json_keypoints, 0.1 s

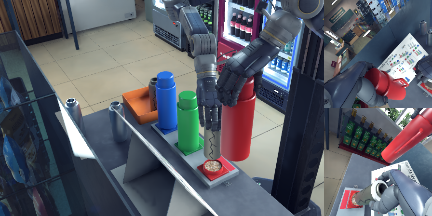R 457 108 225, 0 0 -100, 36 93 0, 51, tips 15 13 125, 21 79 125, 4 79 125, -12 71 122, -28 74 109. L 507 274 425, 0 -1 -100, -98 18 0, 68, tips 15 -5 125, 21 -89 126, 4 -88 125, -12 -82 121, -28 -84 109. Base. Camera 955 801 844, -35 -75 -55, -89 45 -6
{"right": {"points": [456.9, 108.1, 345.0, 444.2, 75.2, 225.0, 470.0, 141.2, 225.0], "thumb": [15.1, 13.0, 124.5], "index": [20.8, 78.7, 125.4], "middle": [3.8, 78.9, 125.5], "ring": [-12.1, 71.4, 121.6], "little": [-27.6, 73.5, 109.0]}, "left": {"points": [506.4, 274.7, 544.7, 463.2, 282.1, 424.6, 550.1, 265.9, 424.8], "thumb": [15.2, -5.4, 124.7], "index": [20.9, -89.2, 125.5], "middle": [3.7, -88.4, 125.3], "ring": [-12.4, -82.1, 121.4], "little": [-27.6, -84.4, 108.7]}, "base": [0.0, 0.0, 0.000]}

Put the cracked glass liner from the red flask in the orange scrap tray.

{"right": {"points": [468.6, 103.8, 392.5, 457.5, 78.2, 272.5, 479.7, 129.5, 272.5], "thumb": [16.1, 34.0, 121.1], "index": [20.9, 65.8, 123.3], "middle": [4.1, 70.8, 123.5], "ring": [-12.1, 71.6, 121.6], "little": [-27.5, 73.8, 109.0]}, "left": {"points": [506.1, 274.4, 545.0, 470.0, 280.5, 424.9, 542.6, 267.0, 425.1], "thumb": [15.8, -29.4, 122.7], "index": [20.1, -73.4, 125.3], "middle": [3.7, -78.7, 124.4], "ring": [-12.4, -82.7, 121.3]}}
